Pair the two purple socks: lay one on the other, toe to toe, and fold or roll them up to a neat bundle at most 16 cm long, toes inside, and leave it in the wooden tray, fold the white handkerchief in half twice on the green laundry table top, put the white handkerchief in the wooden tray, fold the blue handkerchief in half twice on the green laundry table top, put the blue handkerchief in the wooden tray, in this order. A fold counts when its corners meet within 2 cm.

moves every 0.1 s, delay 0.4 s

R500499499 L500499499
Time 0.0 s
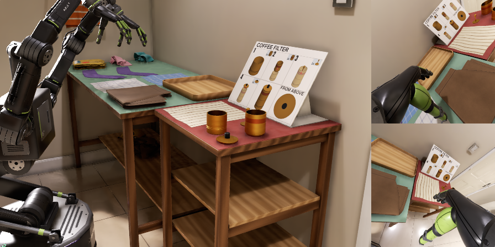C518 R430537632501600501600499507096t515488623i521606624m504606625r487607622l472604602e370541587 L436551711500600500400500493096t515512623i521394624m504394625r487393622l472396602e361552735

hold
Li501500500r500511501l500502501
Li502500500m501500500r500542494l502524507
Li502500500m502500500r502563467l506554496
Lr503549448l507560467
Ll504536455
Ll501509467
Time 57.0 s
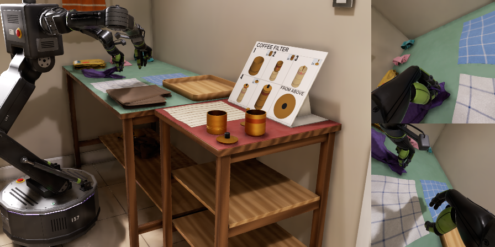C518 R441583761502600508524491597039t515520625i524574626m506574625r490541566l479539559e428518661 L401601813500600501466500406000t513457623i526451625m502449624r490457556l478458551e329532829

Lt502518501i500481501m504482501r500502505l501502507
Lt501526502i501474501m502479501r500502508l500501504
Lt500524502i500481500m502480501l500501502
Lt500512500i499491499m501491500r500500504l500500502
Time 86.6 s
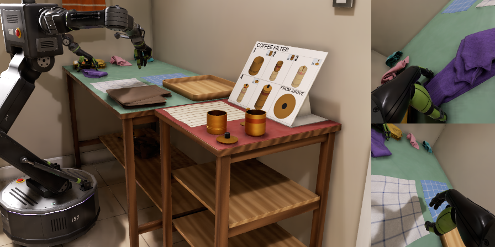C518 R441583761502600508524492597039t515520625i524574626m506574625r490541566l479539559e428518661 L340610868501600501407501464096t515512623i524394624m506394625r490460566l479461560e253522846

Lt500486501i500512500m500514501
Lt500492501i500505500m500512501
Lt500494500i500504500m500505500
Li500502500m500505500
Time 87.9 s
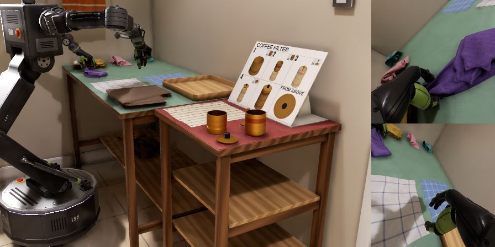C518 R441583761502600508524492597039t515520625i524574626m506574625r490541566l479539559e428518661 L340610868500600500407500464023t517466621i523428624m506427623r490460563l479461557e254522846

Lt501489496i499511497m500507498l500500498
L499495496502500502500t501487495i499512497m500508498l500499498
L501482492507500504500t501486495i499512497m500508498r499499499e492501498
L504472488511499504500i499513496m500509497r499499499l500499499e492501498
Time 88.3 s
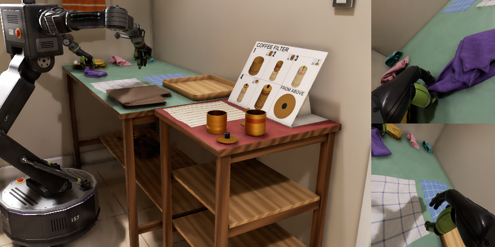C518 R441583761502600508524492597039t515520625i524574626m506574625r490541566l479539559e428518661 L340610868501600500407501464006t517459620i523437624m506438622r491460559l479460553e253522846

L507470484513498505500t501484494i498514496m499510497l500499499
L511473479514498505500t501483493r500499499
L513480474515498505500t501482493m499510496
L514483472515497505500i498515495m500510495r500498499
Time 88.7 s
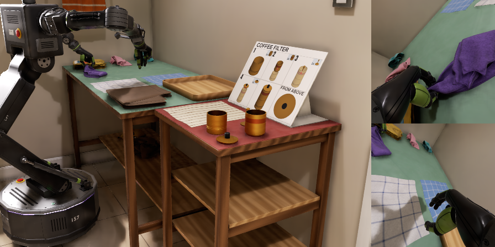C518 R441583761502600508524492597039t515520625i524574626m506574625r490541566l479539559e428519661 L341605866497600507407500464005t517459621i523439625m506439623r490459557l479460552e252522845

L515484471515496505500t502481492
L514485470515496504500m500511496
L514485470515496504500t502480491i499515494m500511495e550496505
L510489477512497504500
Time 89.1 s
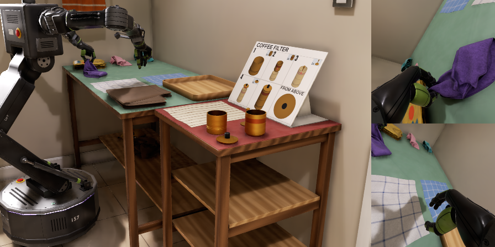C518 R441583761502600508524492597039t515520625i524574626m506574625r490541566l479539559e428518661 L345595857489595528408501461005t516460621i523439625m505441624r490458556l478459551e255521846

L505494489i498516494
hold
hold
L498499501500500500500
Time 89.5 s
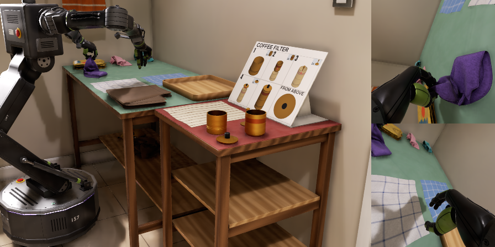C518 R441583761502600508524492597039t515520625i524574626m506574625r490541566l479539559e428518661 L351588845482586547410505457004t516460622i524440625m507441624r490457556l478459551e272521849

Lt502479491m498512494
hold
hold
hold
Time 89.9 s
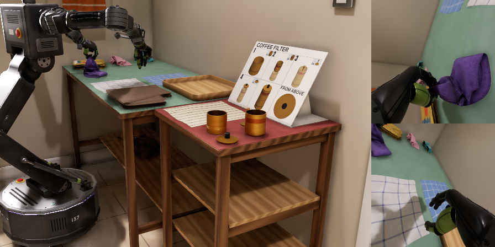C518 R441583761502600508524492597039t515520625i524574626m506574625r490541566l479539559e428518661 L352587844480585549410505456004t516460622i525440626m507441624r490457556l478459551e278520849

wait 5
L505504488507498501500
L511507476513497503500
L514508471516497503500
L514508472516497503500
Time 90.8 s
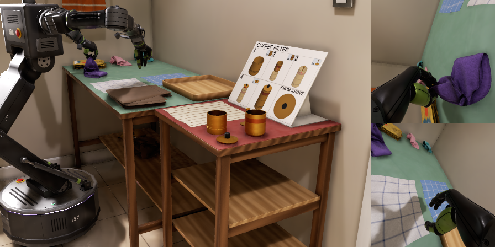C518 R441583761502600508524492597039t515520625i524574626m506574625r490541566l479539559e428518661 L352587844480585549410504456004t516460622i525440626m505441624r490457556l478459551e278520849

L513509473515497503500e557519479
L512510474514497503500e553516476
L510511477511498502500e550501474
L508511481509499502500e549488470
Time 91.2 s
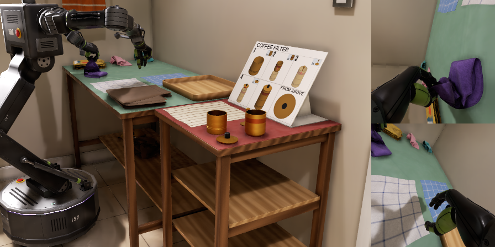C518 R441583761502600508524492597039t515520625i524574626m506574625r490541566l479539559e428518661 L356590837476576561412509454004t516460622i525440626m505441624r490457556l478459551e295525847

L507511485508499502500e544487468
L506512487506500502500e534494471
L503508492503500502500e519500482
Le506500494
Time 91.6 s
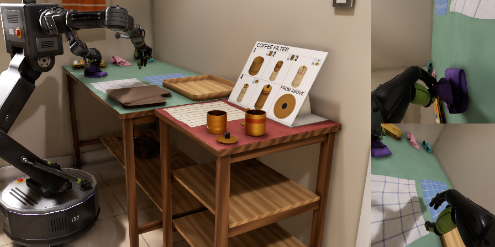C518 R441584761502600508524492597039t515520625i524574626m506574625r490541566l479539559e428518661 L362595826470559575413515453004t515460622i525440626m505441624r490457556l478459551e324529833

L498499500
hold
hold
hold
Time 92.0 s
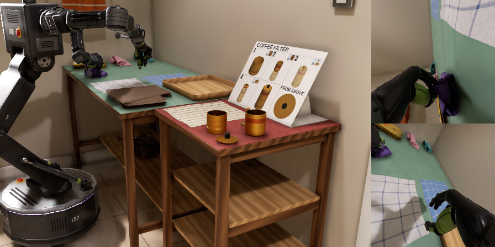C518 R442584761502600508524492597039t515520625i524574626m506574625r490541566l479539559e428518661 L364598821468553579413516454004t515460622i525440626m505441624r490457556l478459551e333527826

L493490509497500498500
L487481519494500497500
L483480525492500496500
L483484526491500496500
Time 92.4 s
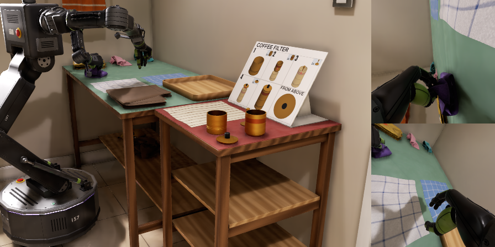C518 R441583761502600508524492597039t515520625i524574626m506574625r490541566l479539559e428518661 L364598821468553579413516454004t515460622i525440626m505441624r490457556l478459551e333527826

L483488528491500496500e460476523
L483492528492500496500e459480520
L486497523494500498500e467488514
L491501514498500499500e482495508
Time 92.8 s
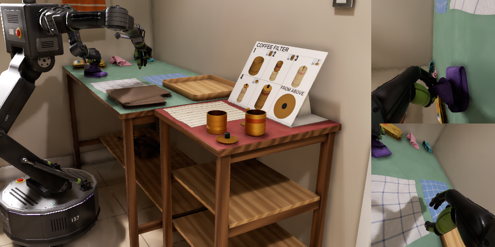C518 R441583761502600508524492597039t515520625i524574626m506574625r490541566l479539559e428518661 L359592829470561573414515452004t515460622i525440626m505441624r490457556l478459551e324520834

L501505496505500502500e514508495
L509509480510500504500e539517484
L512511476510500504500
L510512479508500503500
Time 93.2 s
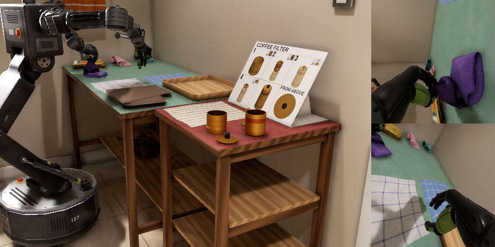C518 R441583761502600508524491597039t515520625i524574626m506574625r490541566l479539559e428518661 L353590840473570566414513451004t516460622i525440626m505441624r490457556l478459551e307512842

L507513483507500502500
L505513486506500502500
L502508492
L500502497
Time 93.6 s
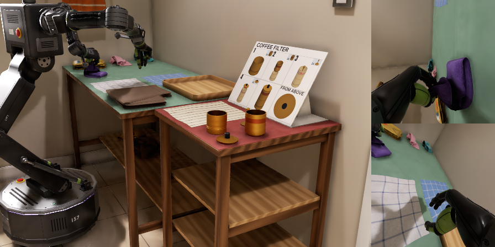C518 R442584761502600508524492597039t515520625i524574626m506574625r490541566l479539559e428518661 L357595832469559575413515453004t515460622i525440626m505441624r490457556l478459551e321520835

hold
hold
hold
hold
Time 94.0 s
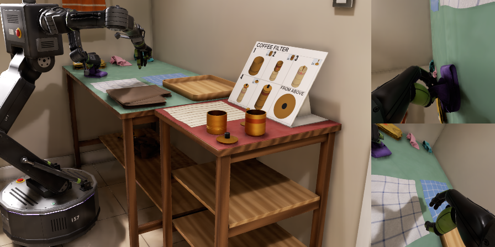C518 R441583761502600508524492597039t515520625i524574626m506574625r490541566l479539559e428518661 L359598828468554578413516453004t515460622i525440626m505441624r490457556l478459551e327525831

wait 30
Lt503480492i497515495m500511495
Lt501492497i498505498m500502498r500501502l500501501
Lt500514502i499488500m501487501r500502506l500501503
Lt500528502i499479499m500479500r500501506l500501505
Lt500530502i500478500m500478501r500501504l501501504
Lt500518500i500488500m500488500r500500502
Lt500506500r500500502l500500502
Lr500500502l500500502
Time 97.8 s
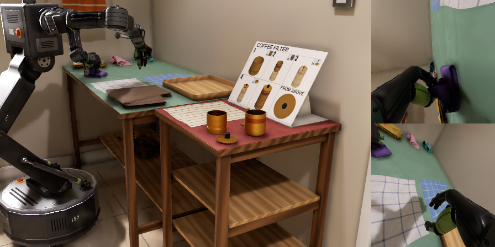C518 R442583761502600508524492597039t515520625i524574626m506574625r490541566l479539559e428518661 L359599828468554578413516453018t515467623i524434626m506433625r490458560l478460553e327525831

Lt500499500r500500502
Ll500500502
L499498500499500499500t500507500i500493500m500493500r500501501
L500491499492501497500t500519500i500481500m500481500r500501501
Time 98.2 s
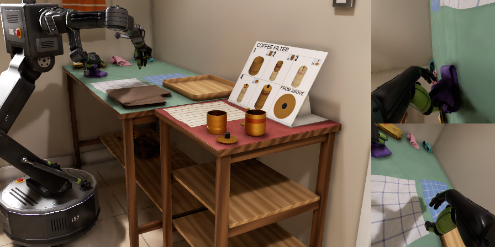C518 R442583761502600508524492597039t515520625i524574626m506574625r490541566l479539559e428518661 L359599828468554578413516453058t515490624i524417626m506417625r490459563l479460556e327525831

L501484497485501495500t500520499i500479499m500479500l501500501
L501481498482501493500t500514498e472477518
L500483500482501493500e468479518
L498485502483502493500e464481518
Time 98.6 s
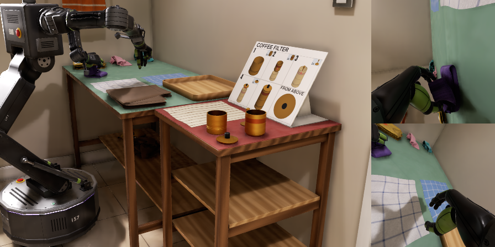C518 R442583761502600508524492597039t515520625i524574626m506574625r490541566l479539559e428518661 L359598828469556577413515453067t515494625i524412626m506412625r490459565l478460559e325524833

L496488505483502493500
L495490509482501493500
L493492512482501494500
L492493513483501494500
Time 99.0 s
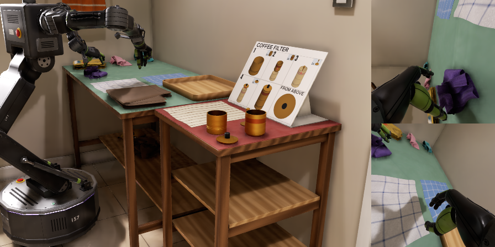C518 R441583761502600508524491597039t515520625i524574626m506574625r490541566l479539559e428518661 L360592827476577560413511451096t515512623i524396625m506394625r490460566l479461560e311514841

L492495514482501493500
L492495515482501493500
L491495515483501493500
L491495515482502493500e455500497
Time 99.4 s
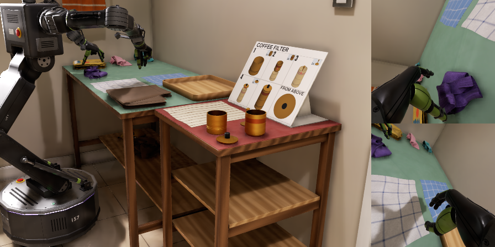C518 R441583761502600508524492597039t515520625i524574626m506574625r490541566l479539559e428518661 L359589829484590540413507451096t515512623i524396625m506394625r490460566l479461560e295511846

L492496514484502494500
L496496508491501496500
L499498502497500498500
L500499499
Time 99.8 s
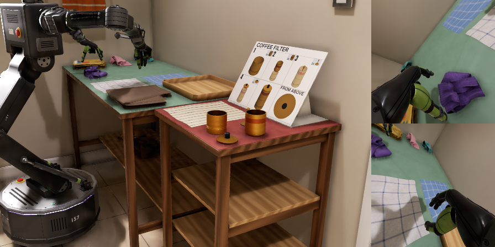C518 R441583761502600508524491597039t515520625i524574626m506574625r490541566l479539559e428518661 L356587835494599516413502451096t515512623i524396625m506394625r490460566l479461560e273512848

hold
hold
L498500500t500499500i500501500m500501500
L497504504500503500500t500489501i500512500m500512500
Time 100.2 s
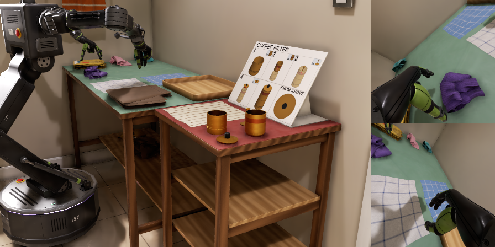C518 R441583761502600508524491597039t515520625i524574626m506574625r490541566l479539559e428518661 L354586838500600500412500452096t515512623i524396625m506394625r490460566l479461560e263512847

L496508508500507500500t500485501
L496509510500508500500t500486501i500508499m500512500
L496509510500508500500t500495500i500499500m500502500
L495509510500509500500t500491501i500504501m500506500r500500499l500500499
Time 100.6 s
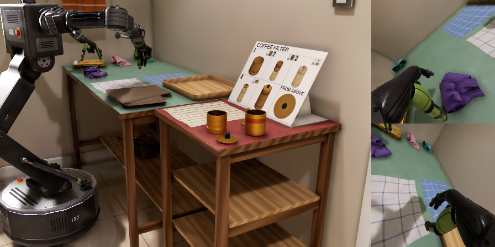C518 R441583761502600508524492597039t515520625i524574626m506574625r490541566l479539559e428518661 L354586838500600500412500452096t515512623i524397625m506394625r490460566l479461560e263512847

L495509509500508500500t500496500i500504500r500500501l500501500e494508499
L497505506500505500500i500503500m500505500r500500501e494507500
Li500502499m500503500
Lt500497500i500501500m500503500r500500499
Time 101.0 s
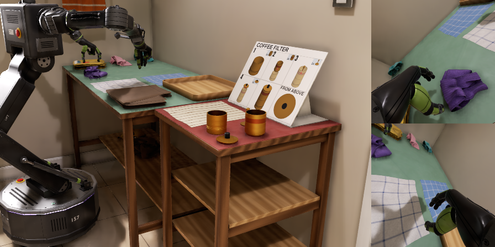C518 R441583761502600508524492597039t515520625i524574626m506574625r490541566l479539559e428518661 L353590842500600500408500462073t515496625i523408626m506408625r490460566l479461560e260513847

Lt500486499i500506500m500507499r500500497l500499498
Lt500491500i500510500m500510500r499500500l500499500
Lt500490500i500511500m500512500r500500501
Lt500491500i500512500m500512500
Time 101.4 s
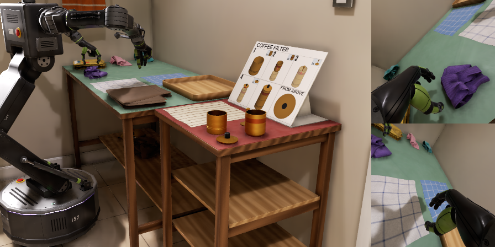C518 R441583761502600508524491597039t515520625i524574626m506574625r490541566l479539559e428518661 L352593845500600500405500469064t515492625i523412626m506413625r490460566l479461560e258515847

Lt500491500i500512500m500510500
Lt500492498i500505499m500504499r500500499l500500499
Lt500498500i500504500m500503500r499500500l500501500
Lt500495499i500505499m500503499r500500499l500500499
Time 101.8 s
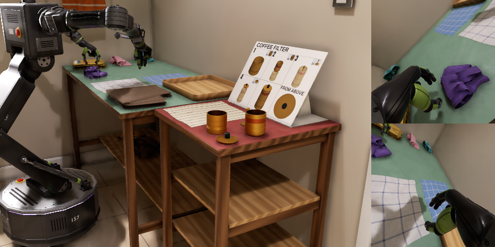C518 R441583761502600508524492597039t515520625i524574626m506574625r490541566l479539559e428518661 L352593845500600500405500469043t515481624i523422626m506424625r490460566l478461559e258515847

Lt501485496i499510498m500508498r500500497l501500498
Lt500498500i500502500m500501500r501500500l501500500
L499501499t499506502i501497501m500498502r500500502
L499508498i501495501r500500502
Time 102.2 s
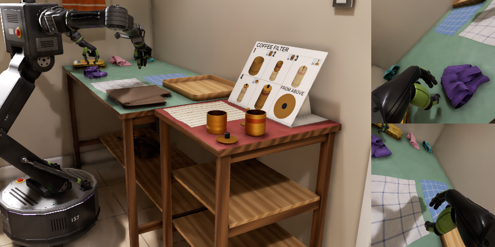C518 R441583761502600508524492597039t515520625i524574626m506574625r490541566l479539559e428518661 L352593845500600500405500469023t516471624i523432625m506433625r490460566l478461559e258515847

L500514497
L501515494t500502500m500499500
L501512490
L502507486
